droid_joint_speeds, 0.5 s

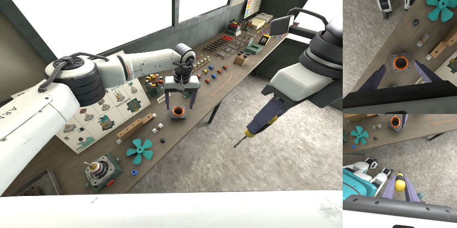R joints 106 61 -79 133 -67 103 -130, 302 -228 1083, 0 0 -100, 41 -91 0, 29. L joints 84 -6 -96 51 -92 82 -122, 533 -49 882, 0 0 -100, -2 100 0, 102. Torso joints 393. Base. Head -1 54. Camera 143 -1 1353, 59 -1 -81, -2 -100 0

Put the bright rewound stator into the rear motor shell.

[0.00, 0.00, 0.00, 0.00, 0.00, 0.00, 0.00, 1.00, -0.16, -0.04, -0.07, -0.14, -0.06, -0.14, -0.06, 0.26, 0.000, 0.000, 0.000, 0.000, 0.00, 0.00]
